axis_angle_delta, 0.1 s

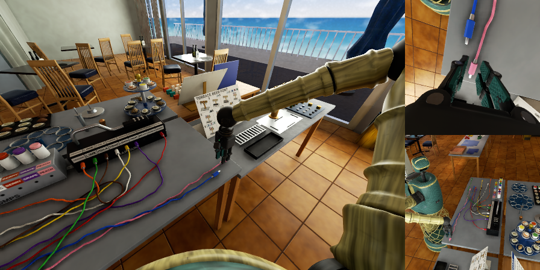R 610 -234 882, 0 0 -100, 91 42 0, 28. Base. Camera 134 -20 1426, 76 -17 -62, -22 -97 0

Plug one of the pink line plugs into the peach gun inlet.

position: 0.4 0.2 -1.4; rotation: 0.46 -0.68 -0.57 0.9
base: 0.0 0.0 0.0
